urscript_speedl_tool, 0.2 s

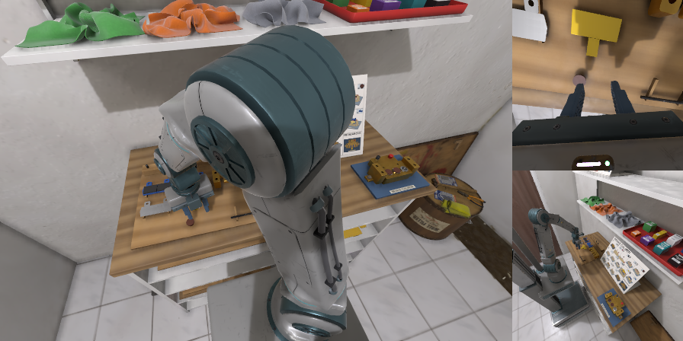R -172 550 326, 1 100 0, 88 -1 48, 40. Base. Head -15 49. Camera 611, 0 75 66, 100 0 0

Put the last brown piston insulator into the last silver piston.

speedl(in_tool([0.005, -0.104, 0.039, 0.00, 0.00, 0.00]), a=5)
rq_move(161)
set_base([0.000, 0.000, 0.00])
set_head([0.00, 0.00])
